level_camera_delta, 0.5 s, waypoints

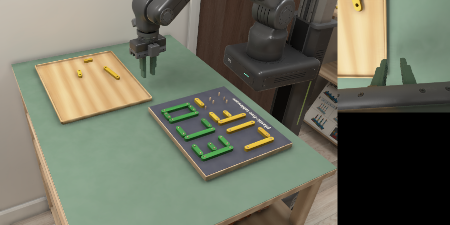R -49 588 1027, 0 100 -1, 82 0 57, 24. Base. Camera 654, 2 59 81, 100 -3 0

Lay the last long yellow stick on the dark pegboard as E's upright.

R352516600501492501500 B500500500
